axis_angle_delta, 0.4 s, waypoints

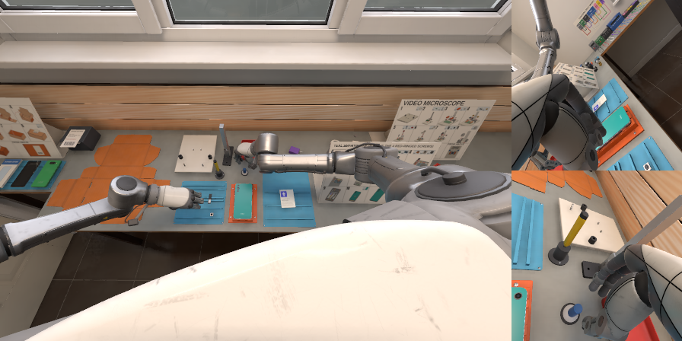R 582 -118 77, -2 -1 -100, 80 59 -2, 37, tips 14 24 134, 25 76 135, 7 77 135, -11 44 71. L 405 112 162, 6 -34 -94, 35 89 -30, 0, tips 23 -48 87, 19 -52 135, 6 -47 80, -11 -44 71. Base. Head -18 60. Camera 119 -20 829, 47 -16 -87, -31 -95 0

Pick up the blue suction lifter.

right position: 0.1 0.1 -0.6; rotation: 0.35 -0.43 0.83 1.6; gripper: 3.7; thumb: 0.0 0.0 0.0; index: 0.0 0.1 0.0; middle: 0.0 0.0 0.0
left position: 0.0 0.1 0.0; rotation: -0.67 -0.72 0.18 0.1; thumb: 0.0 0.0 0.0; index: 0.0 0.0 0.0; middle: 0.0 0.0 0.0; ring: 0.0 0.0 0.0
base: 0.0 0.0 0.0
head: 0.1 0.0
